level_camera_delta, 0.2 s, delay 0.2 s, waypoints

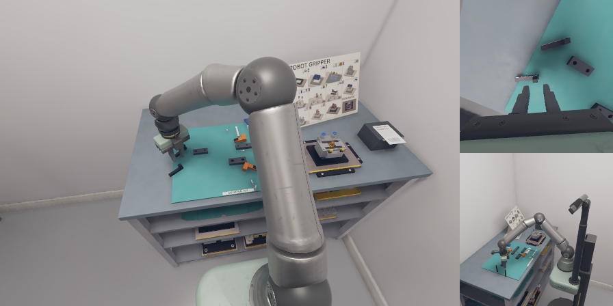R -199 570 484, 0 100 0, 74 0 68, 26. Base. Head -9 49. Camera 660, 0 75 66, 100 0 0

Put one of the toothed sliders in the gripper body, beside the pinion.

R495522500500498500500 B500500500 E499500
